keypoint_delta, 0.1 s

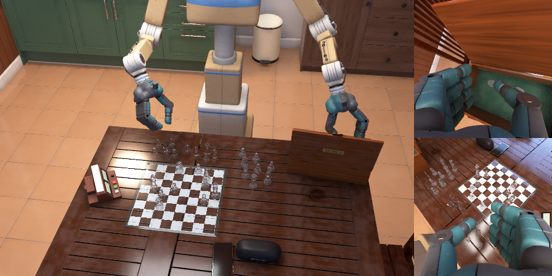R -217 1148 1419, 37 79 -49, -80 1 -59, 33, tips 0 -31 181, 43 28 184, 14 28 184, -14 28 184, -43 28 184. L 549 1168 1332, 26 79 -55, -96 29 -4, 49, tips 0 39 181, 43 -36 183, 14 -36 183, -14 -36 183, -43 -36 183. Camera 1353, -1 66 75, 100 2 0

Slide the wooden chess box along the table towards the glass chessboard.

R500500500496499497504499502t500500500i500500500m500500500r500500500l500500500 L502495514489503503494492484t500501500i500500500m500500500r500500500l500500500
